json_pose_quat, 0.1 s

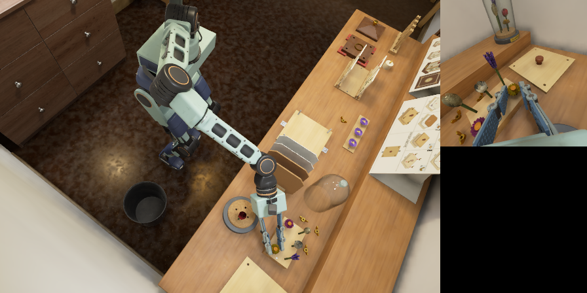R 670 -495 72, 57 -59 -58, -71 -70 1, 30. Base. Camera 464 -696 991, -11 42 -90, 88 46 11
{"arm": {"position": [0.670, -0.495, 0.072], "rotation": [0.181, 0.819, -0.342, 0.423], "gripper": 0.030}, "base": [0.000, 0.000, 0.000]}

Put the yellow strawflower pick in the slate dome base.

{"arm": {"position": [0.670, -0.495, 0.079], "gripper": 0.024}}
